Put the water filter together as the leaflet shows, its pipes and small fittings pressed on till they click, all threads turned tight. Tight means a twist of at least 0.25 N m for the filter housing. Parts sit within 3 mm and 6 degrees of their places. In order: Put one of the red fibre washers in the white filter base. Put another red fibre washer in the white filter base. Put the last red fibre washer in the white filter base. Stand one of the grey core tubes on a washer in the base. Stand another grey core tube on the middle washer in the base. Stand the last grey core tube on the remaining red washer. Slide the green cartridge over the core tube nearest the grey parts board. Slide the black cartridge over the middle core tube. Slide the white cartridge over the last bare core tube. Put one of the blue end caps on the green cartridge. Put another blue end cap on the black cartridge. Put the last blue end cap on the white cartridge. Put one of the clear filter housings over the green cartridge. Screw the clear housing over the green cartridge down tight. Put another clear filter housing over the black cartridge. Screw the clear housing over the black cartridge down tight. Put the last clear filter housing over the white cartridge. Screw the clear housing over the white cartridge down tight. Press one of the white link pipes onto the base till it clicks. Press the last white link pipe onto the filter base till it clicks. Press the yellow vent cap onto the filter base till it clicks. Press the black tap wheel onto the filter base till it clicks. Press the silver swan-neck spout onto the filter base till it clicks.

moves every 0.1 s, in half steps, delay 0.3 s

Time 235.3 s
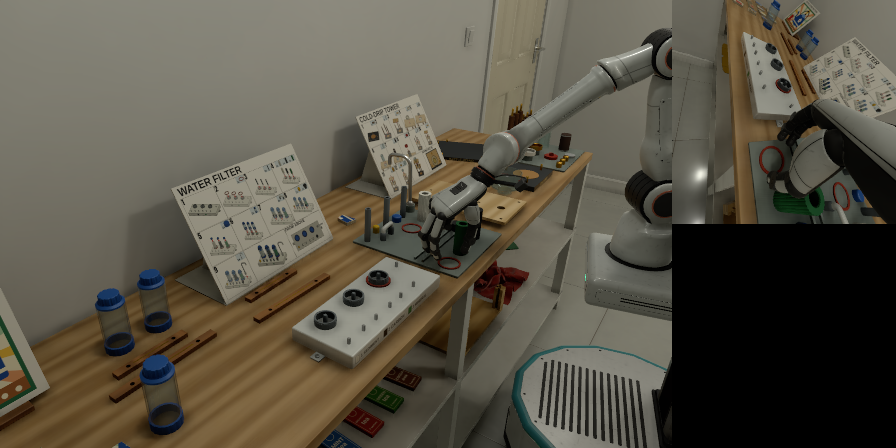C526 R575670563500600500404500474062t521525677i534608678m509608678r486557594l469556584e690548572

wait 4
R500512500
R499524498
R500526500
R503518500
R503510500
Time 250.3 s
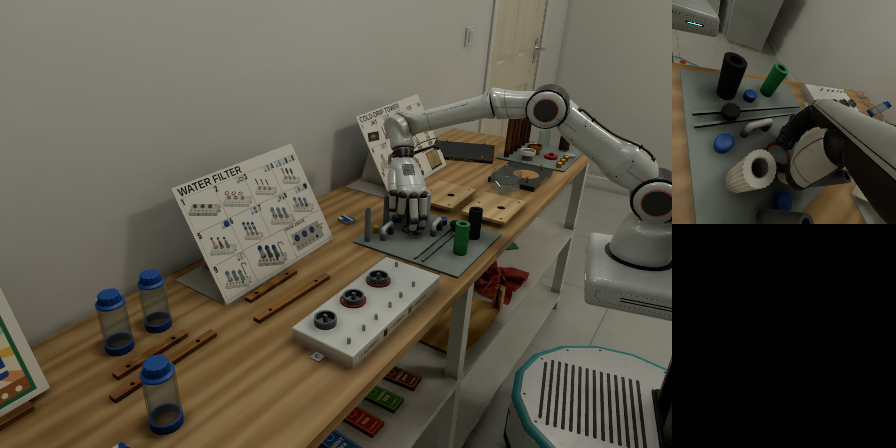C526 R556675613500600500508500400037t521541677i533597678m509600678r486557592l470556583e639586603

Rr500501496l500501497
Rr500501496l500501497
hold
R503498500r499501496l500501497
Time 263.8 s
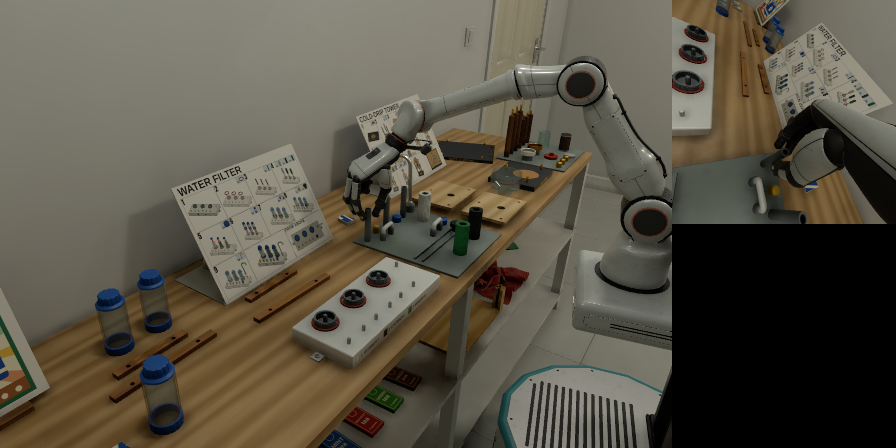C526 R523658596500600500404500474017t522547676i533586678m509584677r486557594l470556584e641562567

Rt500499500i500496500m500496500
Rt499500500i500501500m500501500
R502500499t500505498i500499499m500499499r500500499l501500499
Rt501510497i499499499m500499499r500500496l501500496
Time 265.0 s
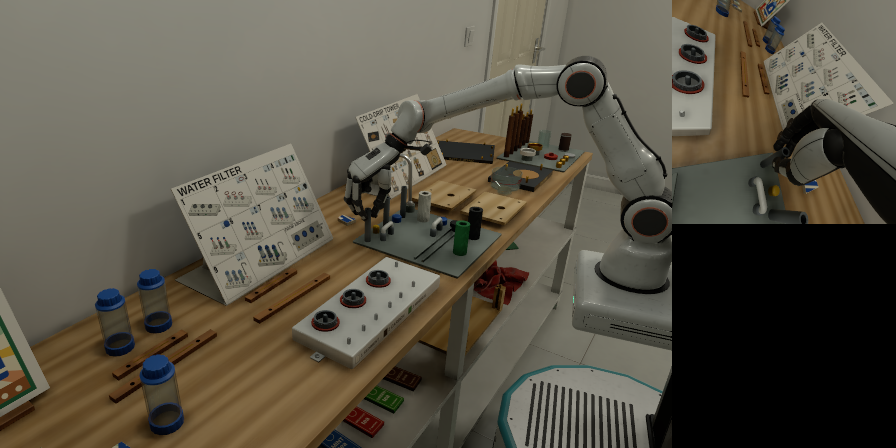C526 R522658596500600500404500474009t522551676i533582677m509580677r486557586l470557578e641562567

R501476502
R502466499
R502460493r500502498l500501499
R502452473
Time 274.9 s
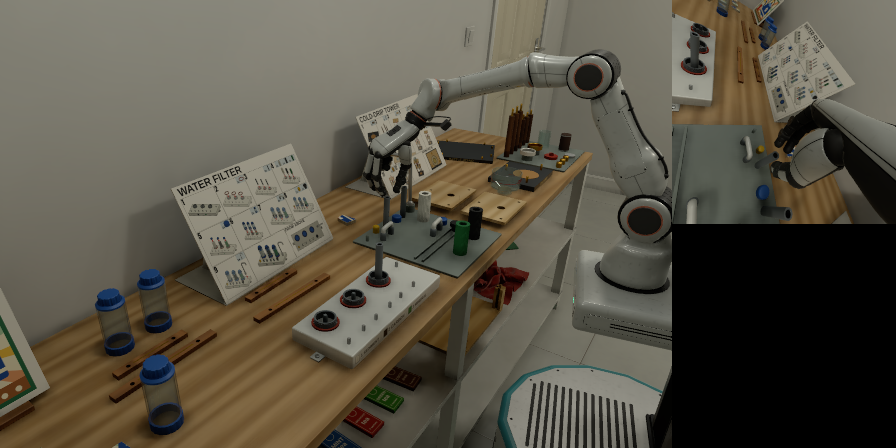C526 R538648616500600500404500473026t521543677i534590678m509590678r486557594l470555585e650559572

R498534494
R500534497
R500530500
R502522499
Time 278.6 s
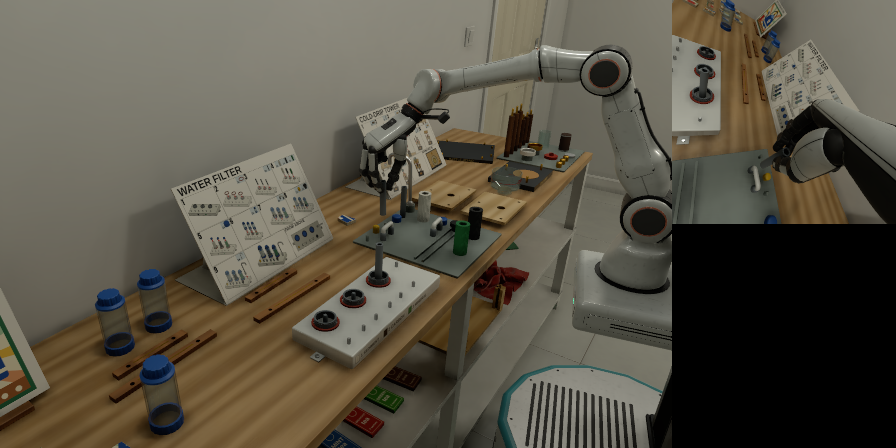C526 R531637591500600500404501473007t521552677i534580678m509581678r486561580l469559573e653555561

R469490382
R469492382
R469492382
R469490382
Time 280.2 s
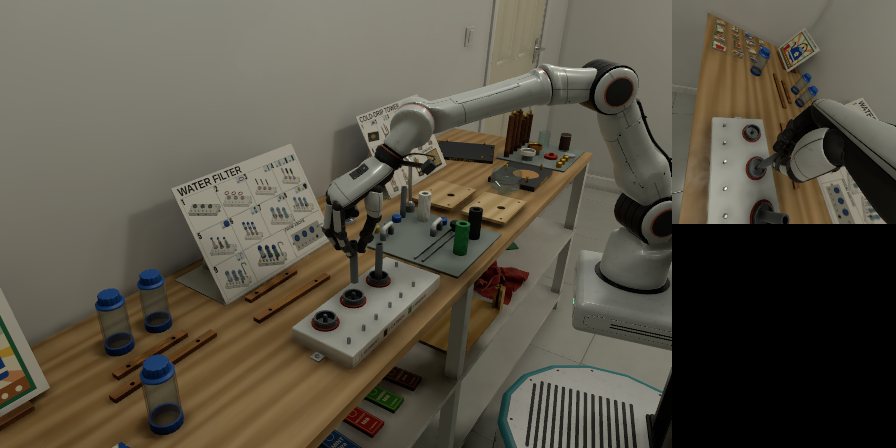C526 R510639510501600501404501473007t521552677i534580678m509582679r486561580l469559573e641560538

hold
hold
R503498500
hold
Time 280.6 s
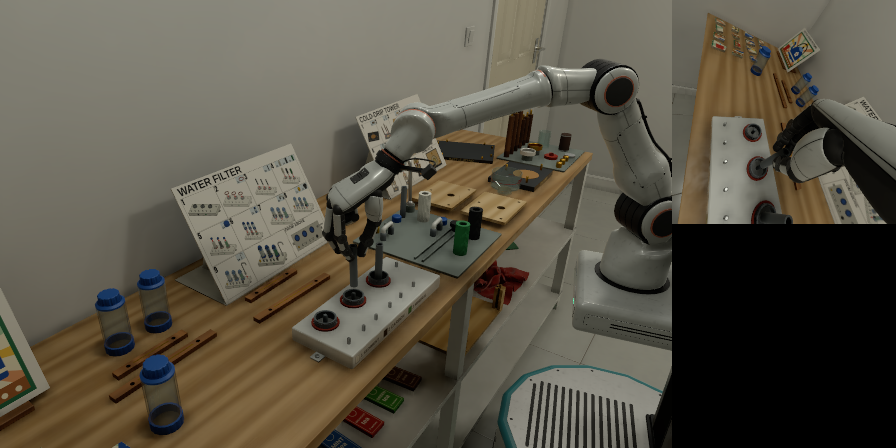C526 R510641510500600500404500473007t521552677i534580678m509582679r486561580l469559573e641559539

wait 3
R504506502500500503500
R507516502501500507500
R507518502
R506514501500500503500
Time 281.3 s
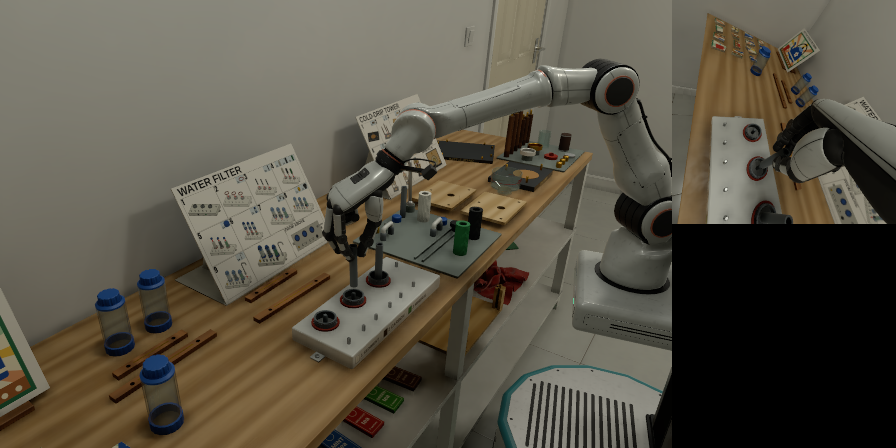C526 R510641510499600500404499473007t521552677i534580678m509582679r486561580l469559573e641559539

hold
hold
R503498500t499510497m500493497
hold
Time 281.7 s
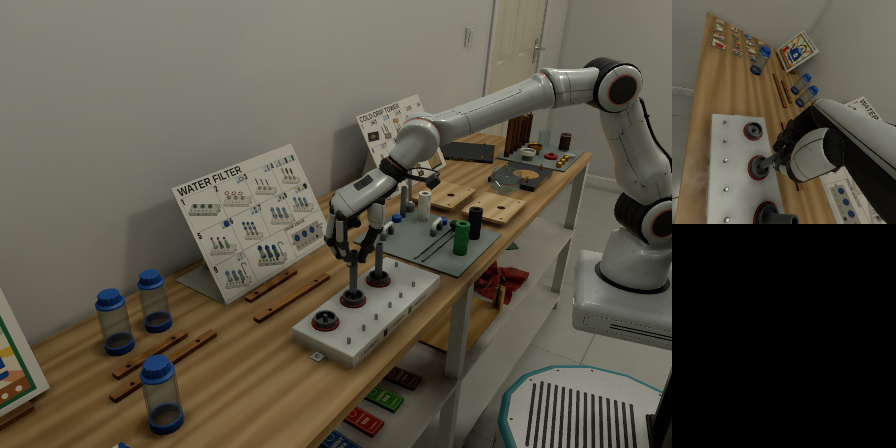C526 R510645510496600500404497473007t521552677i534580678m509582679r486561580l469559573e642559539

hold
R503502500
R503506500
R503508500
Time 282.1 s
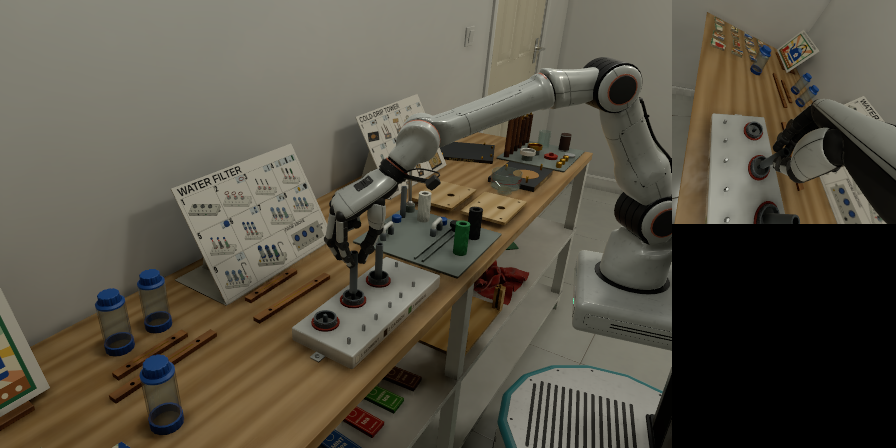C526 R510645510496600500404496473007t520552677i533580678m509582678r486561580l469559573e642559539

R502506503
R502506503
R501508502
R503508500
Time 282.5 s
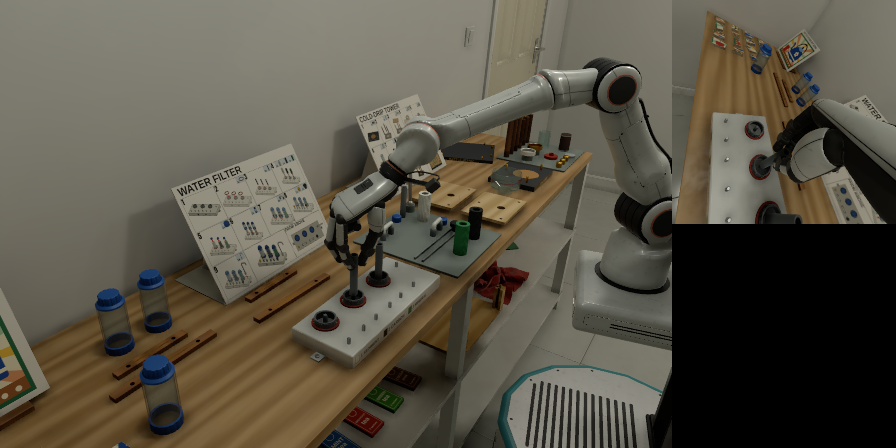C526 R510647510496600500404497473007t520552677i533580678m509582678r486561580l469559573e642559539

R503508500
R503506500
R503508500
R503508500
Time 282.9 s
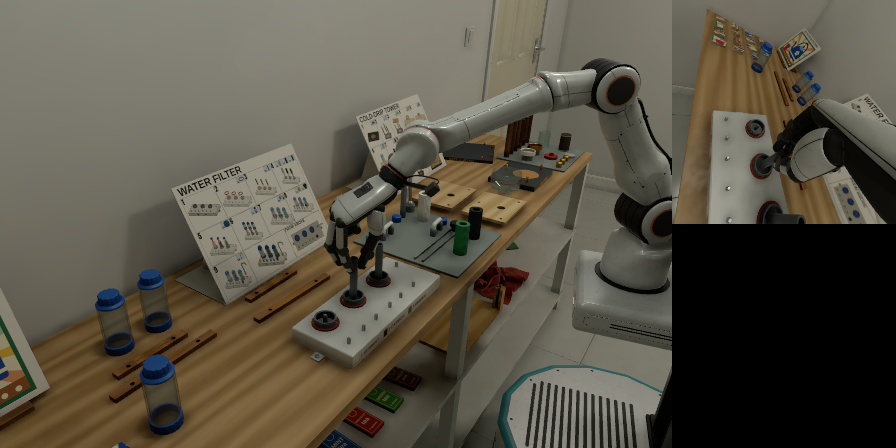C526 R510649510496600500404497473007t520552677i533580678m509582678r486561580l469559573e642559539

R504508502
R504504502
R501502502
R503498500
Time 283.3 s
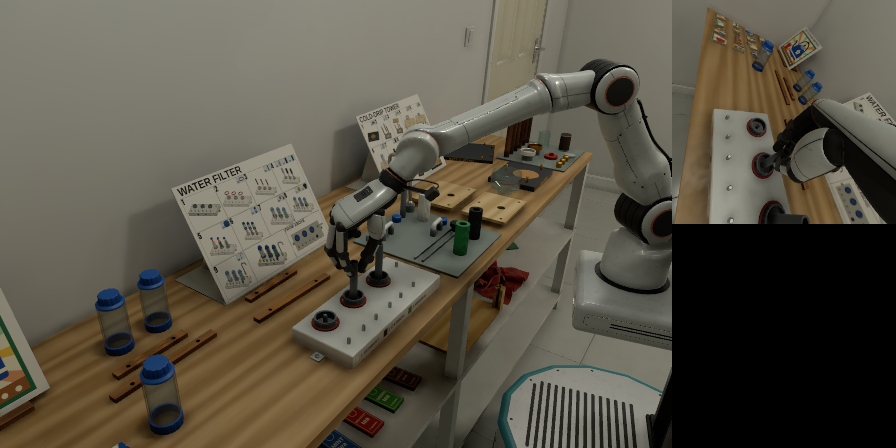C526 R510651510496600500404497473007t520552677i533580678m509582678r486561580l469559573e641559538

hold
R503498500
hold
Rt501510497
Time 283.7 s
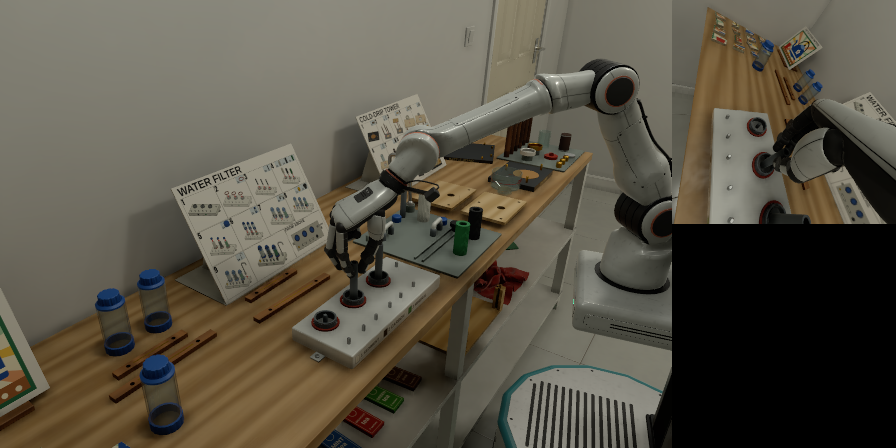C526 R510651510496600500404496473007t520552677i533580678m509582678r486561580l469559573e641559538

hold
Rt500506498i500497499m500496498
Rt500501500i500499500m500499500
Rt500499500i500501500m500501500
Rt500499500i499502500m500502500
Rt500498500i500503500m500503500
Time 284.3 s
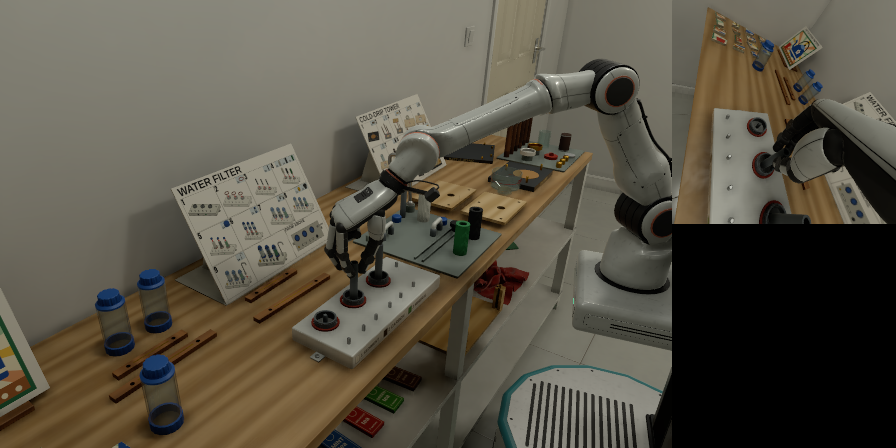C526 R510651510496600500404496473008t520552677i534580678m509581678r486561580l469559573e641559538

Rt500498500i500503500m500503500
Rt500493500i500509500m500508500r500499502l501498503
Rm500506500r500499505l500499505
Rt501496500i500505500m500503500r500495507l501496506
Rr500498508l501498507
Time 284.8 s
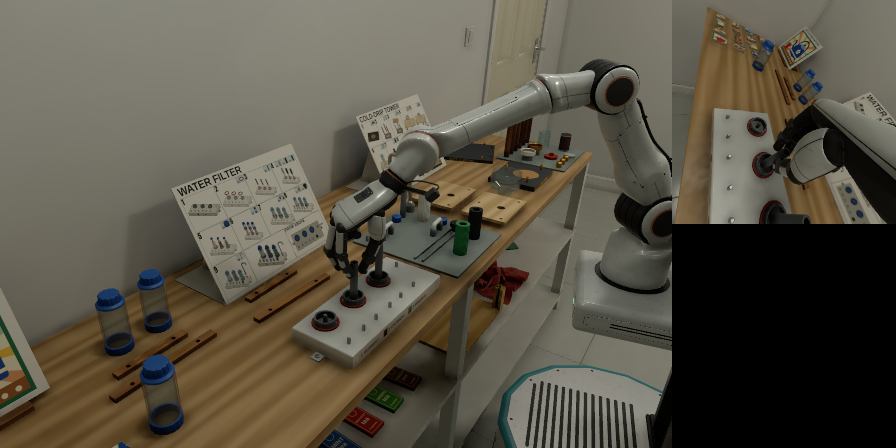C526 R510652510496600500404497473014t520549677i534583678m509585679r486561580l469559573e641559538

Rm500499499r500500505l501499506
Rr500501505
Rl500500503
Rr500500503
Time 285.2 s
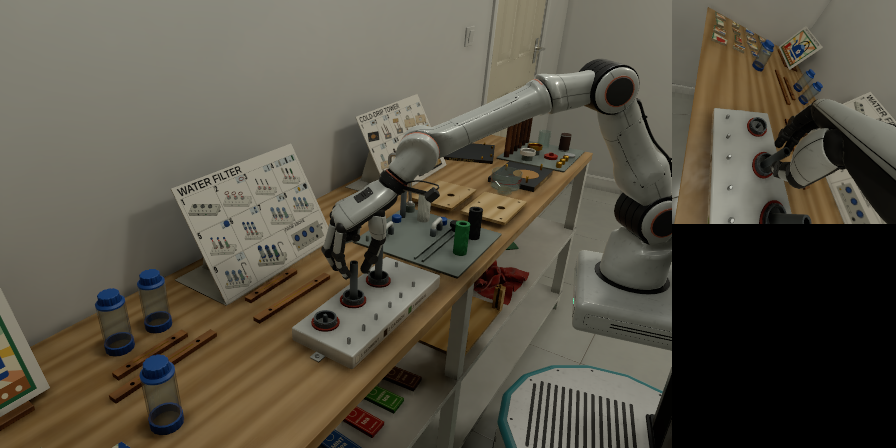C526 R510652510496600500404496473026t521543677i534590678m509590679r486557588l470555581e641559538

Rr500499502
hold
Rl501500500
R501486502m500501500
R501464502
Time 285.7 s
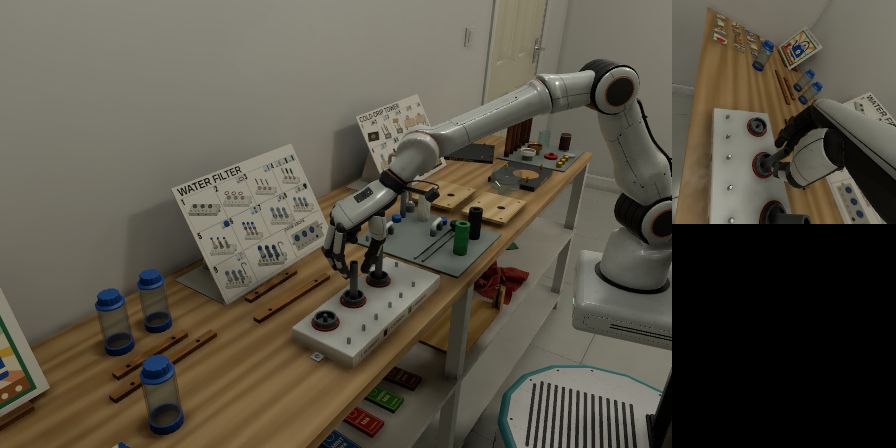C526 R510652510496600500404496473025t521543677i534590678m509589678r486557593l469555585e641559538

R506442511
R514430527500498500500
R522438554500496500500
R533462591500494500500
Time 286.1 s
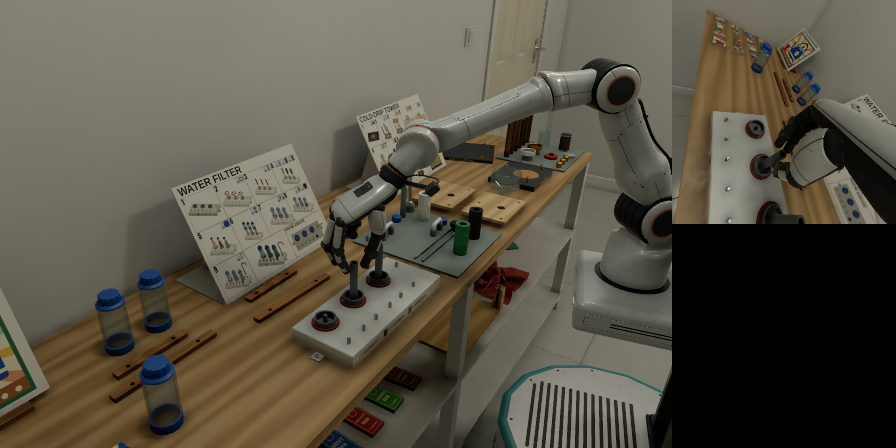C526 R510647510496600500404496473026t521543677i534590678m509590678r486557594l470555585e642559539

R542490617500492497500
R547498626500490497500
R547498626500490497500
R544498623500490497500
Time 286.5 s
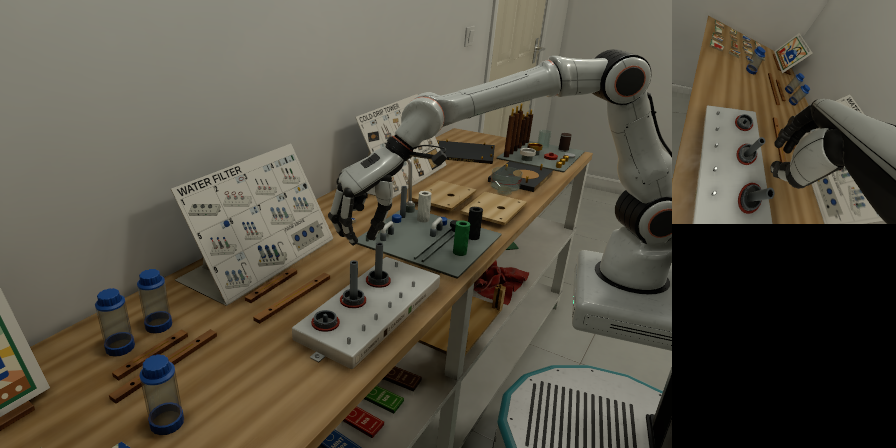C526 R515637525496600500405496470026t521543677i534590678m509590678r486557594l470555585e648555543

R547500626500488497500
R547500626500486497500
R547500626499486496500
R547502626501488494500
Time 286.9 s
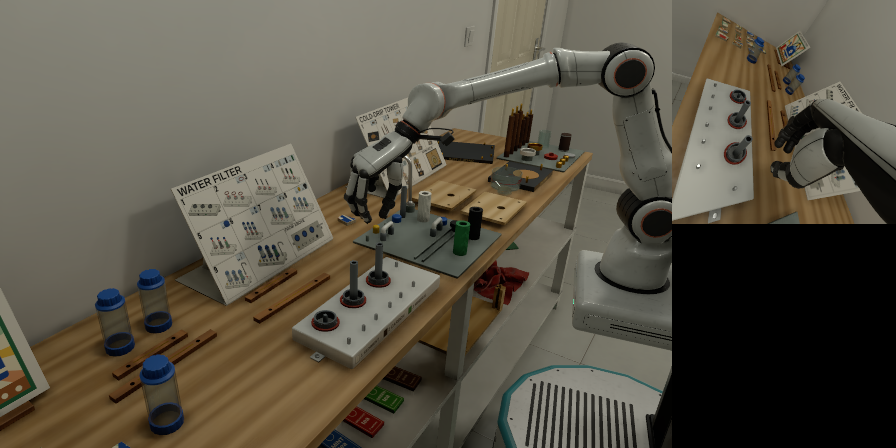C526 R524636552496600500407496462026t521543677i534590678m509590678r486557594l470555585e654553550

R547502626502488496500
R544500623502488496500
R545500624502488496500
R547502626500488497500
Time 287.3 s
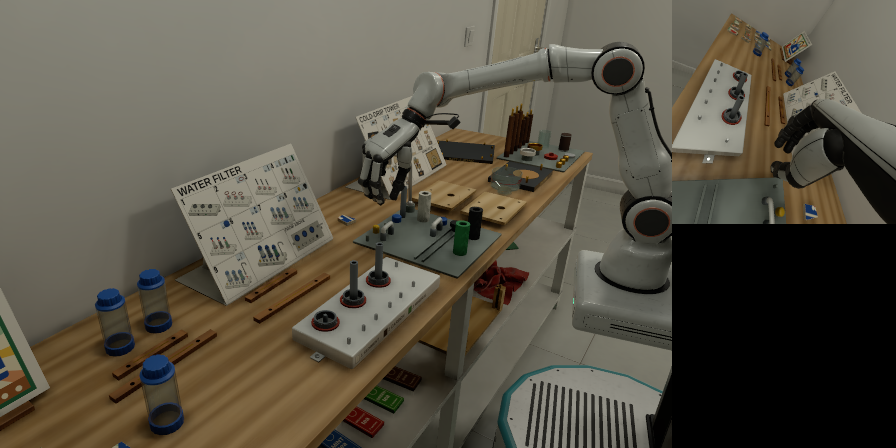C526 R534636579497600500412497453026t521543677i534590678m509590678r486557594l470555585e655553558

R546502621500488497500
R546500621502490496500
R543502614501490494500
R538504602500492497500
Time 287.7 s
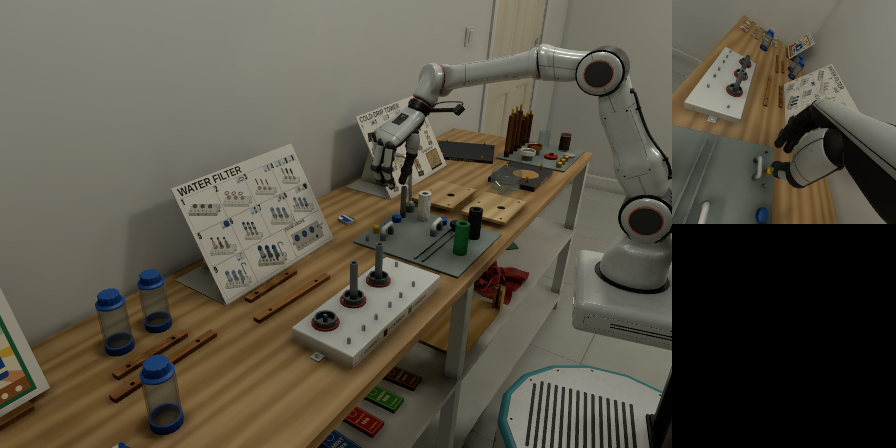C526 R542636605498600500416498445026t521543677i534590678m509590678r486557594l470555585e652557568

R532512587500494497500
R526522566
R516534541
R509536518
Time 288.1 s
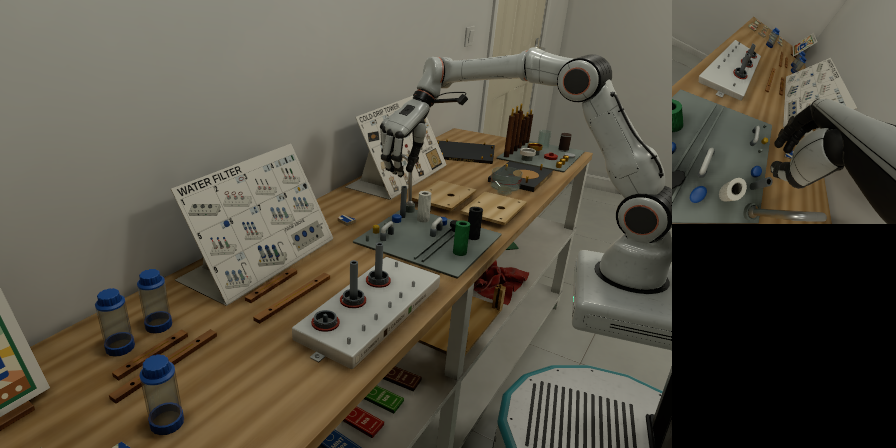C526 R550636629498600500420498440026t521543677i534590678m509590678r486557594l470555585e649563581

R502528503502498499500
R502512499
hold
hold
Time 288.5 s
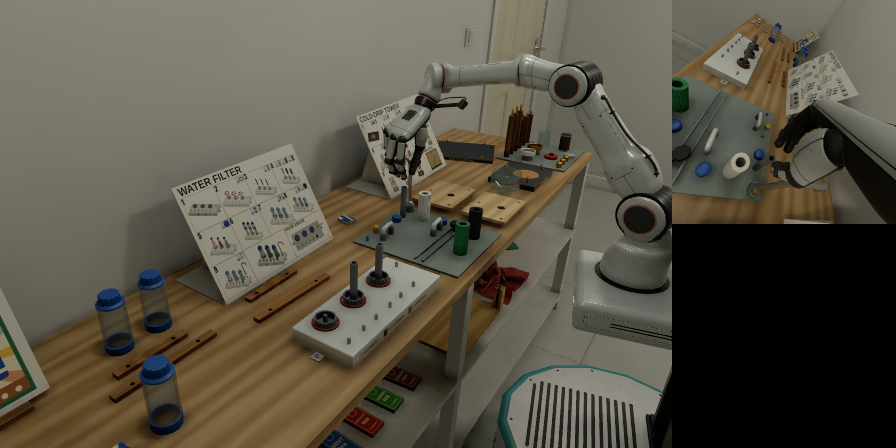C526 R553643636500600499421499439026t521543677i534590678m509590678r486557594l470555585e647568587

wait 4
R500498497
hold
hold
hold
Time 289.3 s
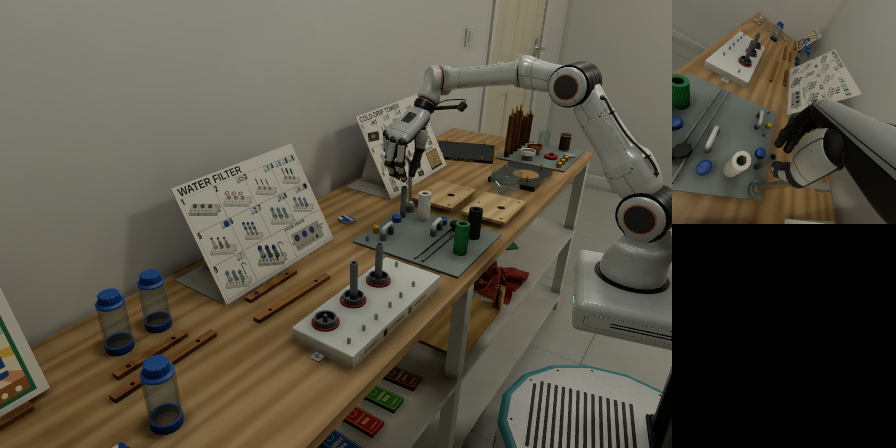C526 R553644637500600500421500438026t521543677i534590678m509590678r486557594l470555585e647568587

R500510497
R498524494
R498534494
R498538497
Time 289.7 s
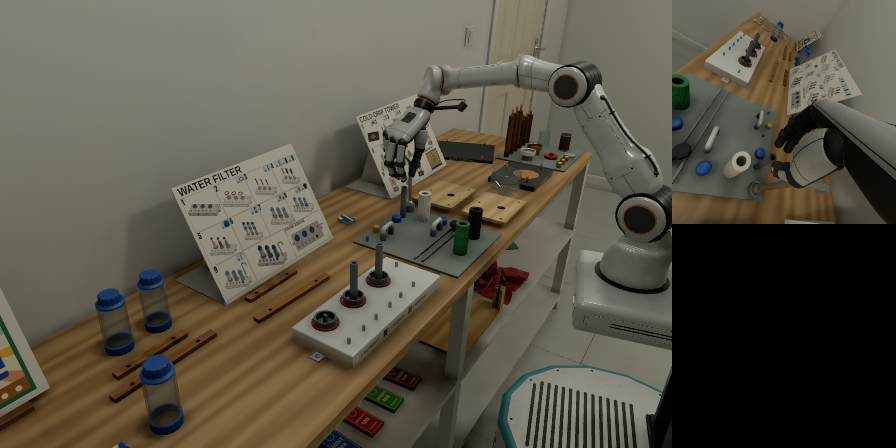C526 R553644636500600500421500438026t521543677i534590678m509590678r486557594l470555585e647568587

R499538498
R500534497
R503526498
R502516499
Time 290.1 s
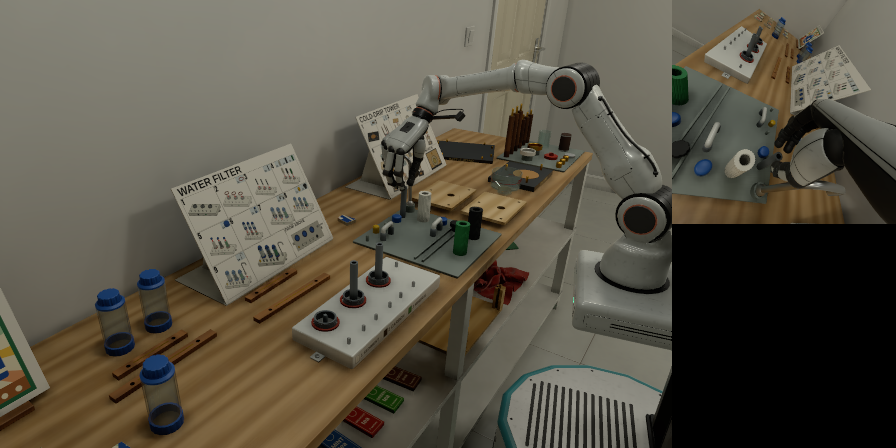C526 R552652636500600500421500438026t521543677i534590678m509590678r486557594l470555585e646569588

R502508499
R502502499
hold
hold
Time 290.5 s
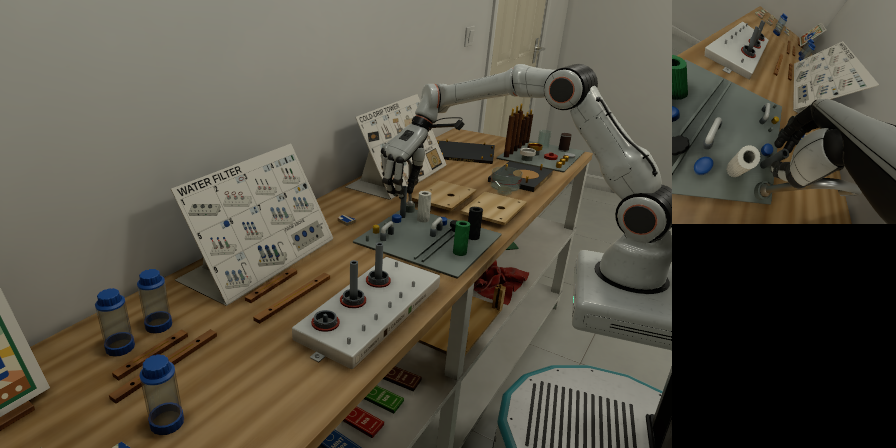C526 R552658635500600500421500438026t521543677i534590678m509590678r486557594l470555585e645570588

Rt500507499i500494499m500495500
hold
Rt500506500i500495500m500495500
Rt500504500i500496500m500495500
Rt500503500i500496500m500495500
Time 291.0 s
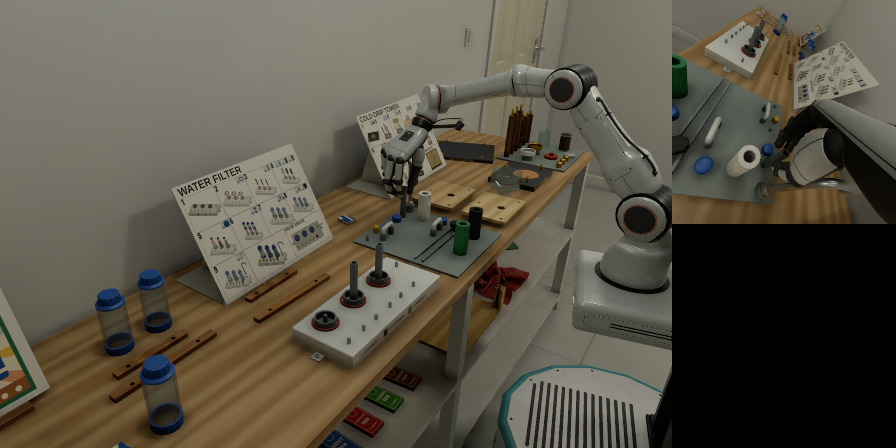C526 R552658635500600500421500438017t521548676i534585678m509587678r486557594l470555585e645570588

Rt500505500i500495500m500495500
Rt500500499i500498500m499500500
Rt500504499m499499499
Rt501508497i499498499m499497498r500501496l500501497
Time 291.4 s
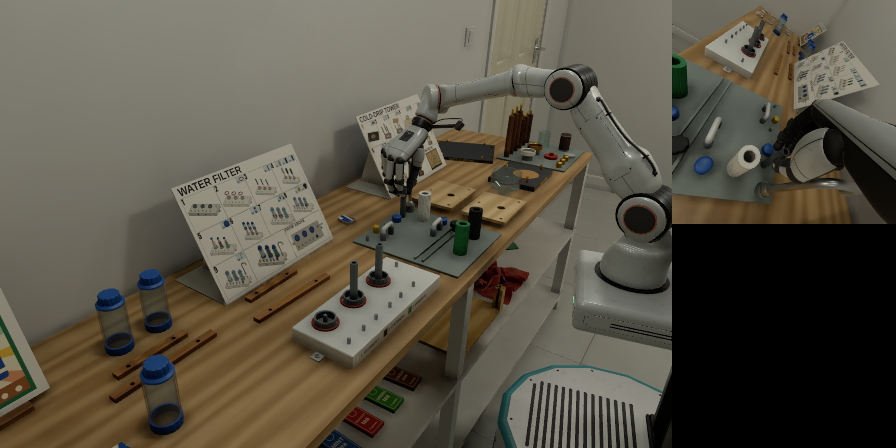C526 R552658635500600500421500438011t521550677i534582678m509583678r486557594l470555585e645570588

Rt501510497m500496498r500500496l501500496
Rt500507498r500500496l501501496
Ri499497499r500500496l501501496
Rr500500496
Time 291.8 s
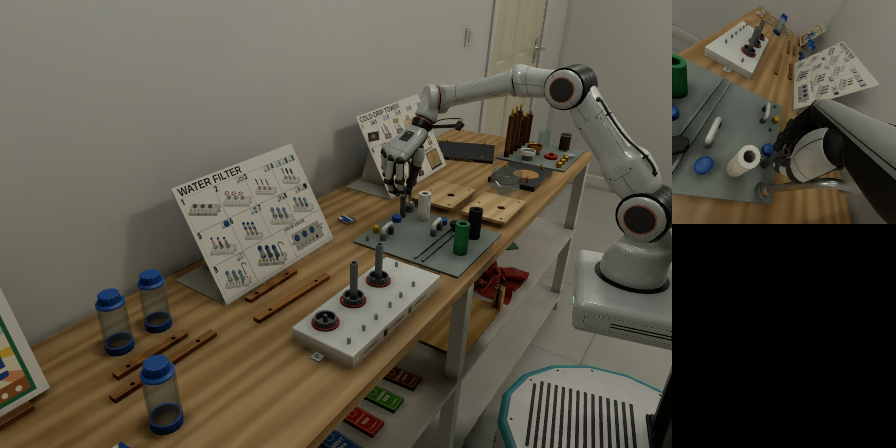C526 R552658635500600500421500438009t522552676i534581678m508582678r486558591l470556583e645570588

Rr500501496l500501497
Rr500501496l500501497
R502492499
R502482499r499501496l500501497
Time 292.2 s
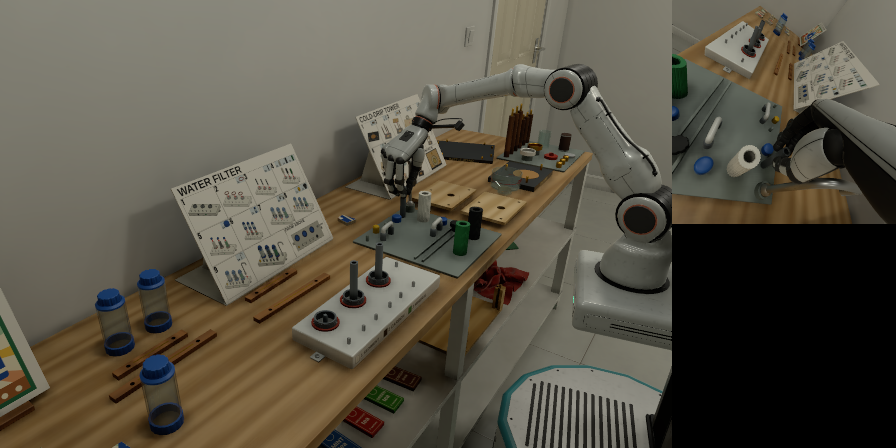C526 R552658635500600500421500438008t522552676i533581678m509582678r486557587l470557578e645570588

R502470499
R502460499
R495454484500502500500r500502499l500501499
R484450459
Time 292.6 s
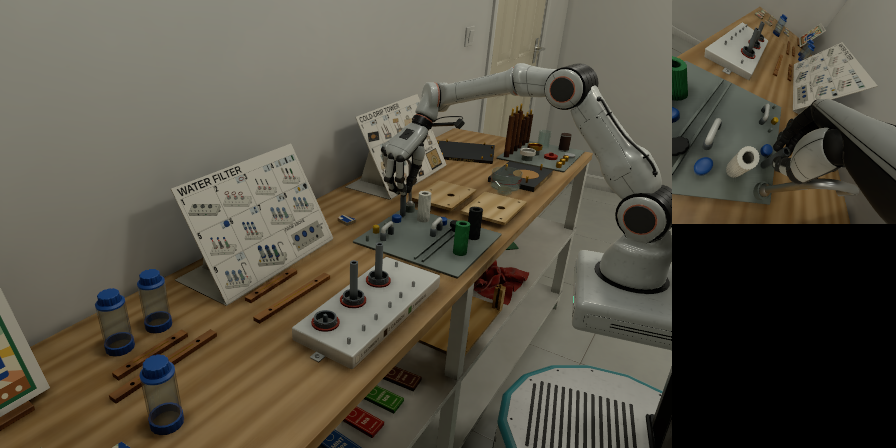C526 R552656635500600500421500438008t522552676i533581678m509582678r486559582l469558575e645570588

R472454428500504500500
R461462404500506500500t499507498i500496498r500501499
R456470387500508500500m500495498l500500499
R452472383500508500500t500508497
